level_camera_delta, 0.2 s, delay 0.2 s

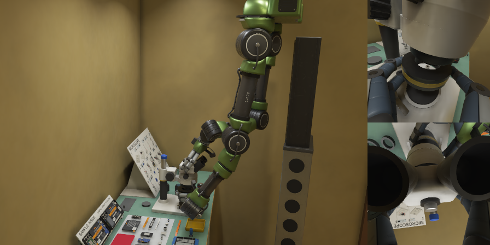R 32 589 1578, -52 85 5, -19 -6 -98, 97, tips 0 -57 145, 12 57 146, -12 57 146. L 39 727 1568, -34 19 92, 93 -10 36, 74, tips 0 47 145, 12 -54 146, -12 -35 147. Base. Camera 1591, 1 23 97, 100 -3 0

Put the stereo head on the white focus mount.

R501501500500500499486t500544494i500464498m500463497 L501497503507500502485t500484499i500523500m500501500 B500500500
